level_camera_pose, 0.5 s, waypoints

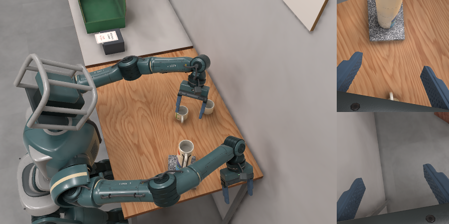R 324 1166 501, 19 83 -52, -94 -1 -35, 86. L 143 1082 816, -13 89 -43, -96 0 29, 86. Base. Camera 1317, 4 80 60, 100 -6 0
R581792375519583448406499465086 L536770454487589457404500529086 B500500500

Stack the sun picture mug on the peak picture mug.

R581791375 L536770459487589457404500529086
